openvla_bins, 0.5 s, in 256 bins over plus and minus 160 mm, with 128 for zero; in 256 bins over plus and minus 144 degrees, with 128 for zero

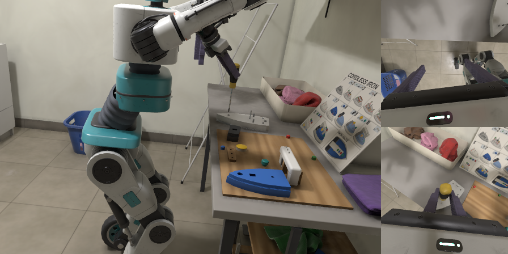R 174 -217 1267, 54 64 54, 40 37 -84, 33. L 39 -326 1515, -10 93 36, 14 37 -92, 128. Base. Camera 451, 10 -93 -36

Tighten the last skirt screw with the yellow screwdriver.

127 141 134 128 128 128 45 128 128 128 128 128 128 255 128 128 128
